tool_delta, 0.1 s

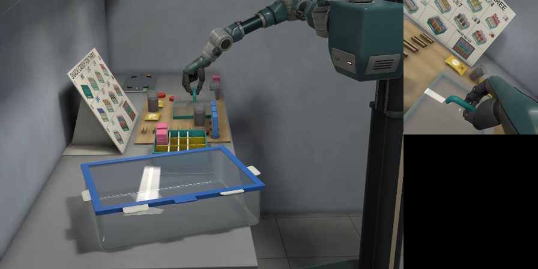R -38 556 2084, 0 100 0, -100 0 -1, 5, tips 15 36 124, 24 56 126, 6 57 125, -10 41 57, -22 41 52. Base. Camera 644, -1 33 94, 100 2 0

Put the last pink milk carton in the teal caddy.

R500500501500500500495t502514495i498493497m499495497r499501499l500500500 B500500500
